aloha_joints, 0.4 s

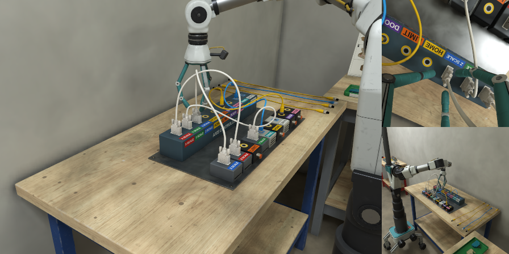R joints 115 40 -125 86 -71 73 128, 574 -198 131, 0 0 -100, 1 100 0, 44, tips 0 -28 199, 25 14 199, -25 14 200. Torso joints 374. Base. Camera -17 684 532, 52 -75 -41, -82 -57 0
[2.000, 0.704, -2.174, 1.502, -1.234, 1.276, 2.233, 0.25, 0.000, -0.028, 0.199, 0.025, 0.014, 0.199, -0.025, 0.014, 0.200, 0.374, 0.000, 0.000, 0.000]

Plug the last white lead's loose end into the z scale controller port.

[2.001, 0.703, -2.171, 1.499, -1.232, 1.281, 2.222, 0.25, 0.000, -0.027, 0.199, 0.024, 0.014, 0.199, -0.023, 0.013, 0.199, 0.374, 0.000, 0.000, 0.000]
